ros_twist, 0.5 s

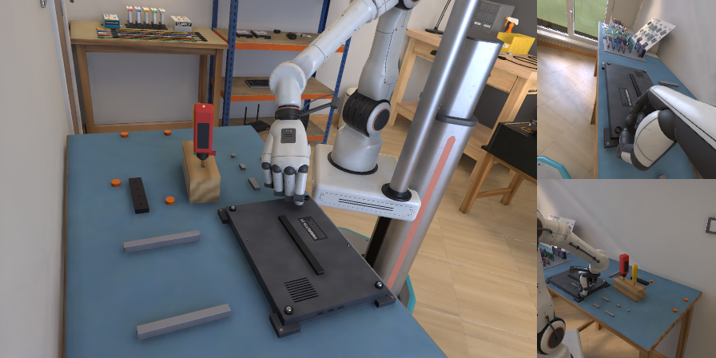R 236 371 825, -21 1 -98, 1 100 0, 4, tips 25 49 155, 26 85 157, 9 62 105, -14 57 94, -30 55 85. Base. Camera 294 1148 1345, 3 -85 -52, -99 -11 13

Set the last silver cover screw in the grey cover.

twist: {linear: {x: 0.000, y: 0.000, z: 0.000}, angular: {x: 0.00, y: 0.00, z: 0.00}}
gripper: {position: 0.000}
thumb: {thumb_x: -0.001, thumb_y: 0.004, thumb_z: 0.000}
index: {index_x: 0.000, index_y: -0.012, index_z: 0.000}
middle: {middle_x: 0.000, middle_y: 0.000, middle_z: 0.000}
ring: {ring_x: 0.000, ring_y: 0.000, ring_z: 0.000}
little: {little_x: 0.000, little_y: 0.000, little_z: 0.000}
cmd_vel: {linear: {x: 0.000, y: 0.000}, angular: {z: 0.000}}
